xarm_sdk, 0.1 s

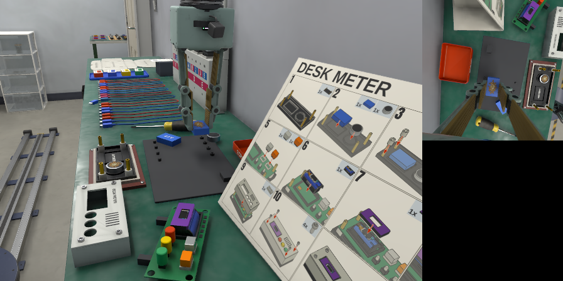R 829 402 103, -2 -1 -100, -66 -75 2, 35. Base. Camera 1214 -178 346, -48 79 -40, 85 52 1
arm.set_servo_cartesian([828.7, 402.0, 103.3, 178.8, 0.4, -41.6])
arm.set_gripper_position(170)
base.move(0.0, 0.0, 0.0)

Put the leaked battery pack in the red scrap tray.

arm.set_servo_cartesian([867.9, 436.3, 100.5, 179.9, 0.1, -42.0])
arm.set_gripper_position(154)
base.move(0.1, 0.0, 0.0)
